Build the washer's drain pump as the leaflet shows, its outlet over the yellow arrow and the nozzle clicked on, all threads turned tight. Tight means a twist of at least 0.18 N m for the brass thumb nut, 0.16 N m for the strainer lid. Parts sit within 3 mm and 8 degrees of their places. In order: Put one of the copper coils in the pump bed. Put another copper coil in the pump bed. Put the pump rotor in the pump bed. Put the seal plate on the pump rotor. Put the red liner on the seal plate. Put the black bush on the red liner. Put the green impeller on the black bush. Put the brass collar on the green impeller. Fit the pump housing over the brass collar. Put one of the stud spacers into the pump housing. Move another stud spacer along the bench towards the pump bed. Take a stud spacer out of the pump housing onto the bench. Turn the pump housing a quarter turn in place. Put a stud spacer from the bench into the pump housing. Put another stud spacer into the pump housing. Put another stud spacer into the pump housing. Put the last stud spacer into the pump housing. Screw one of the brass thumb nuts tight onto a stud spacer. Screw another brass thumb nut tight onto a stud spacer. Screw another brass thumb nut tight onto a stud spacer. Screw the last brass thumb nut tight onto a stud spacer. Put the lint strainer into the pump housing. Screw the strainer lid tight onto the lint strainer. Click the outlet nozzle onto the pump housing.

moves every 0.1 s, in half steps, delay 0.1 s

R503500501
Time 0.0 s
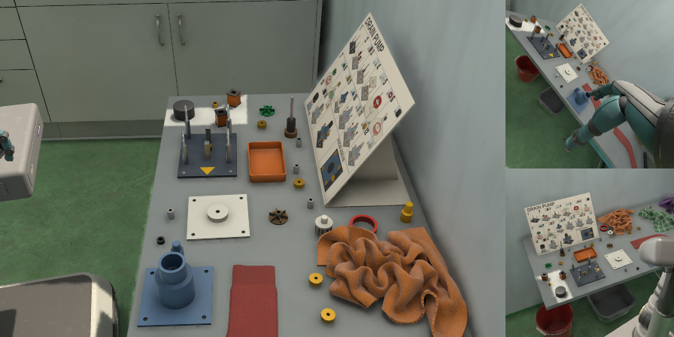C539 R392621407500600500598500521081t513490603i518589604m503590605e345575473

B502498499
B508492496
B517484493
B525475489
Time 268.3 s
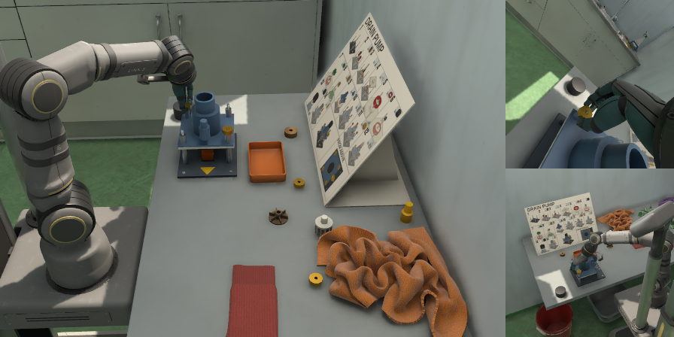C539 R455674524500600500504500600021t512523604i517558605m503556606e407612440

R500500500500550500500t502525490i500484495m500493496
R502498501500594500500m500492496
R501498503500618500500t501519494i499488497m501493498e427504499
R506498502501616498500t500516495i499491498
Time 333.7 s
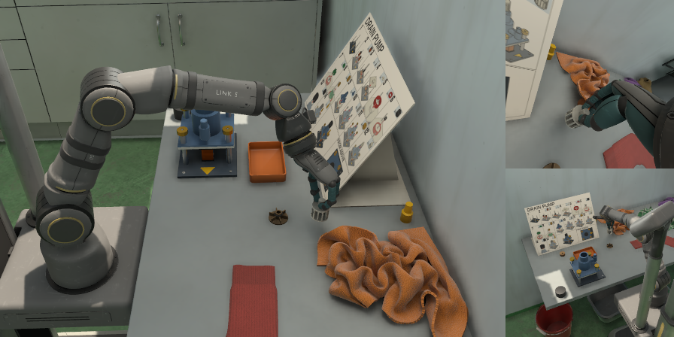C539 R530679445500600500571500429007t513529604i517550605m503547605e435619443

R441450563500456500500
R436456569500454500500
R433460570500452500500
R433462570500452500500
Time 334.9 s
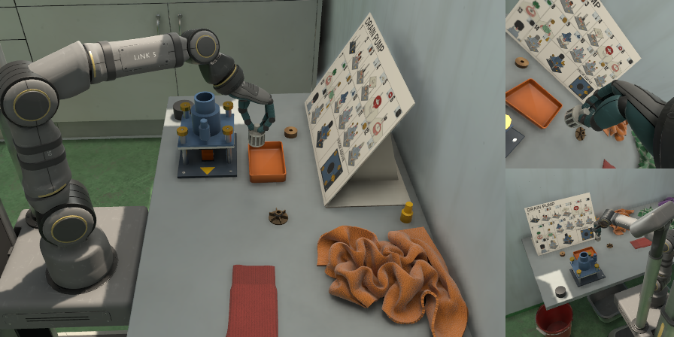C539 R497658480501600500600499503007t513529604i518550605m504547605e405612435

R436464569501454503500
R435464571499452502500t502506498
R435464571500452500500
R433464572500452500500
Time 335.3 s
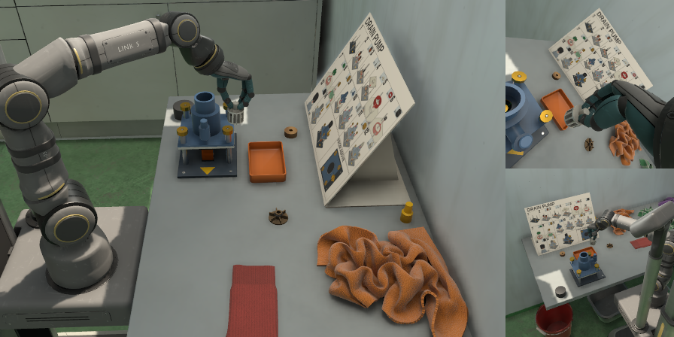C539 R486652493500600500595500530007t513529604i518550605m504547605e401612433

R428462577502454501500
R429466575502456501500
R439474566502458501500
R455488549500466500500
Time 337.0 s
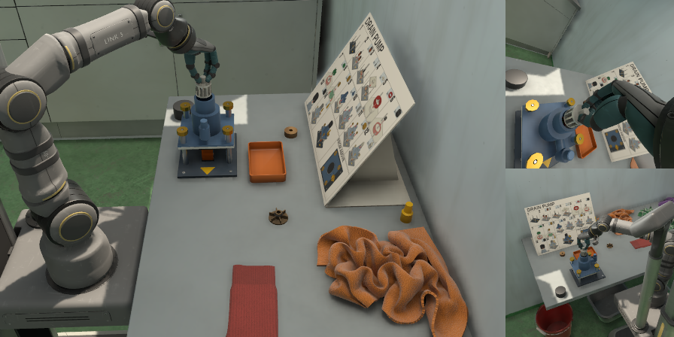C539 R469649512502600501574497567007t514529604i518550605m504546605e400612432

R501510498501500496500
R501512498
R501516498
R501522498
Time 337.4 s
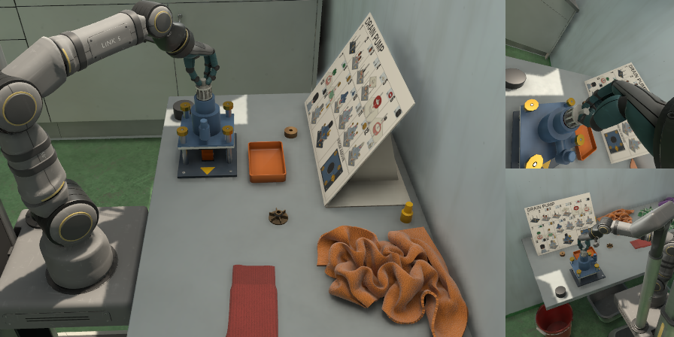C539 R469650512505600503574495567007t514529604i518550605m504546605e398612431

R503528499
R503532499
R503530499
R501526498
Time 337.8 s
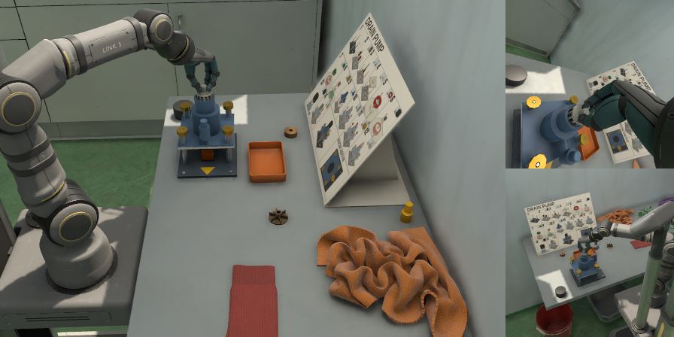C539 R469655512505600503574494567007t514529604i518550605m504546605e398612431

R501518498
R501512498
hold
hold
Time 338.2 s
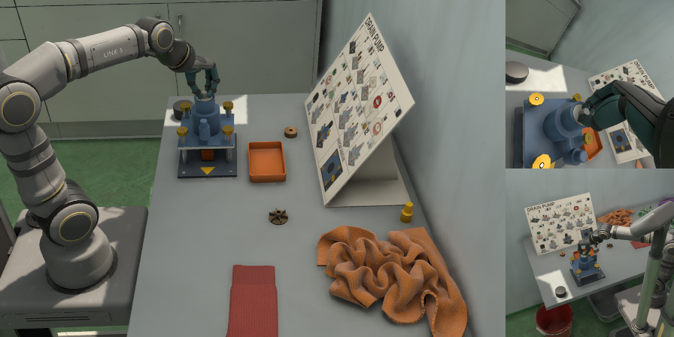C539 R469658511505600503574494567007t514529604i518550605m504546605e398612431

Rt500507499i499493498m500498499
Rt500508498
Rt500509498i500492498
R503502499t500504499i500496499
R503500499t500499500i500500499m501500500
R503498499i500501500m500501500
R501496498t500498500i500502500m500502500
R500492500500496500500t500500499i499500500m499500500
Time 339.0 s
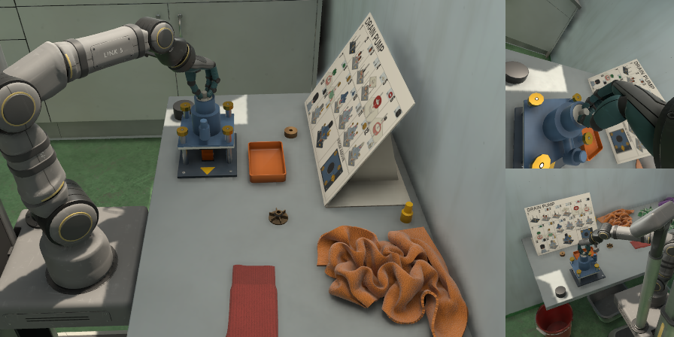C539 R469658511505600503574495567009t513527604i518551605m504547605e398612431

R499484504500492500500t500500499i499500500m500501500
R494486515499482502500t500494500i500506500m500508500
R486494529499472502500t500488501i500512500m500516500
R477508551499462502500t500483501i500516500m500519500
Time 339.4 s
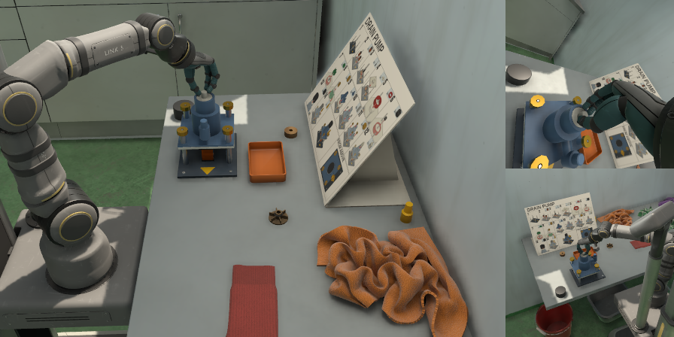C539 R468656513504600503570495571017t513524604i518555605m504552605e399612431

R467520573499454502500t500481500i500518500m500519500
R462528584499452502500t499481500i500518500m500518500
R463532582499450502500t500486500i500513500m500514500
R465530578499452502500
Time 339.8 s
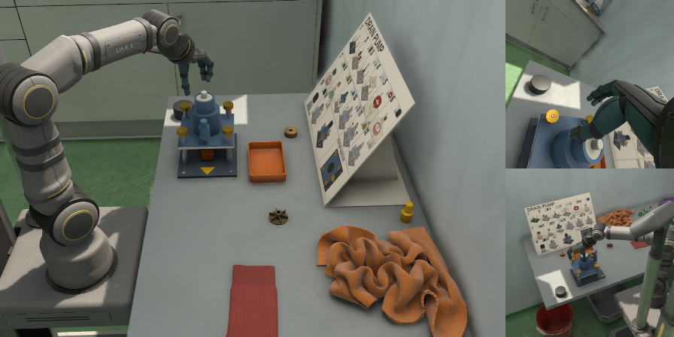C539 R462659525503600503549496587062t513502605i518577606m504576605e404612435

R464530574499450502500
R465530572499450502500
R466532570499450502500
R469534567499452502500
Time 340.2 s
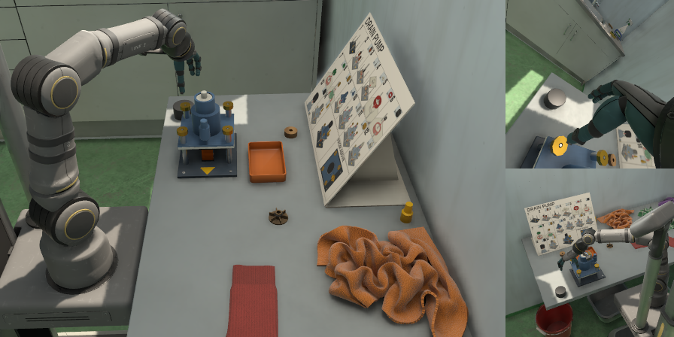C539 R456665538501600502522498597072t513496605i518581606m504582605e411612443

R471540562499452502500
R475546552500452500500
R480552544500452500500
R485556533500452500500
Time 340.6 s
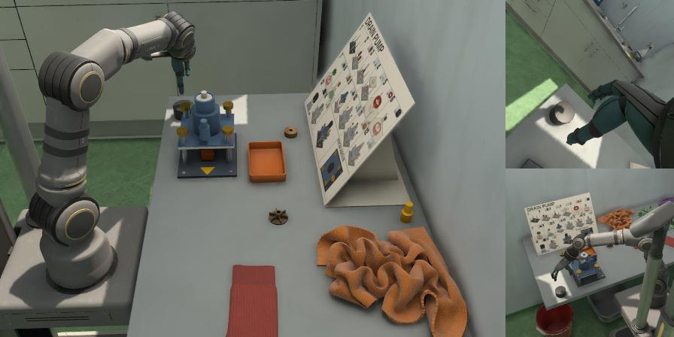C539 R451672548500600501494499600072t513496605i518581606m504582605e419615452

R491558522499454502500
R495554513499460502500
R498544506500470500500
R499532502500480500500
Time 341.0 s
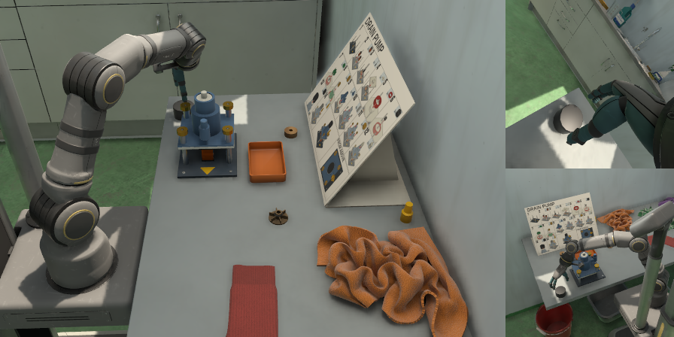C539 R449682553500600500468500595072t513496605i518581606m504582605e426620459

R501522498
R501516498
R501512498
hold
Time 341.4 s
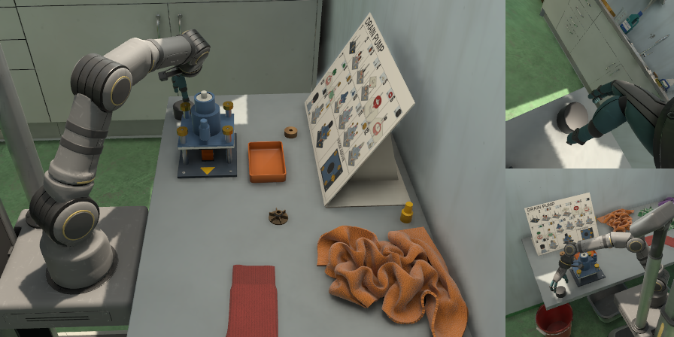C539 R449686553500600500462500593072t513496605i518581606m504582605e428622461

hold
hold
R503512499
R502526501
R502536501
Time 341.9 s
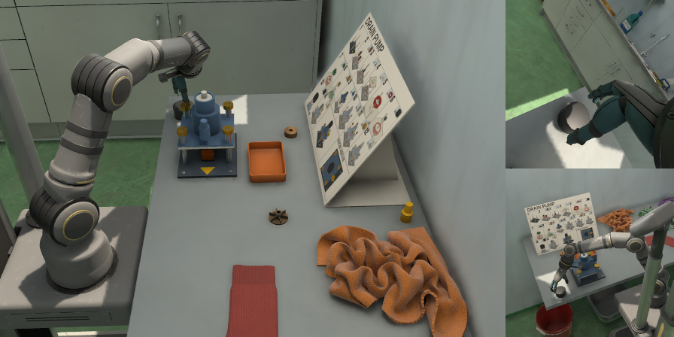C539 R449687553500600500462500593072t513496605i518581606m504582605e429622461

R500536500t500502500i500499500m500497500
R501534498t500508500i500493500m500492500
R501528498t500511500i500490500m500489500
Rt499510500i500491500m500495500
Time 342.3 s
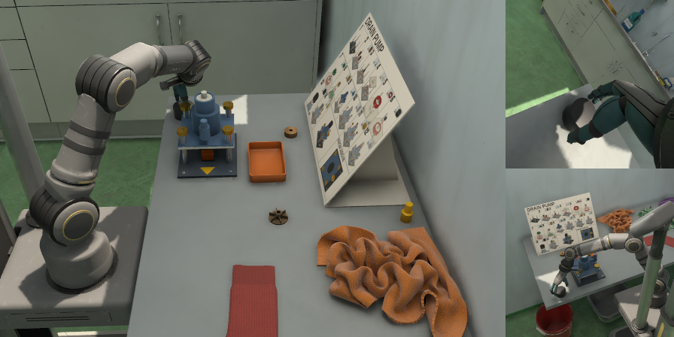C539 R449693553500600500462500593067t513499605i518579606m504578605e430623462

Rt499503500i500497500m500495500
Rt500501500i500501500m500499500
Rt500508500i500496500m500497500
Rt501515499i500492499m500495499
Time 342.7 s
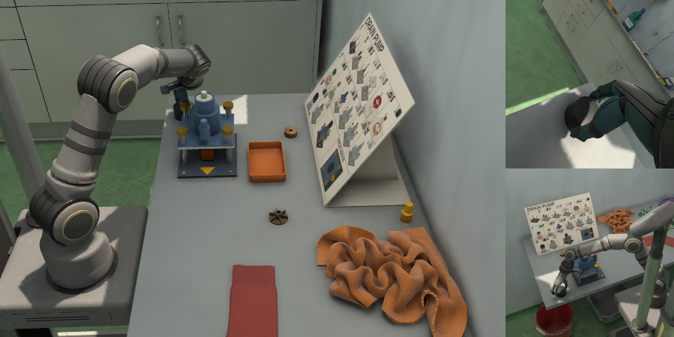C539 R449695553500600500462500593055t513505605i518573606m504572605e431623462

R501500498t501516499i500491499
Rt501517498i500489499m500492499
hold
hold
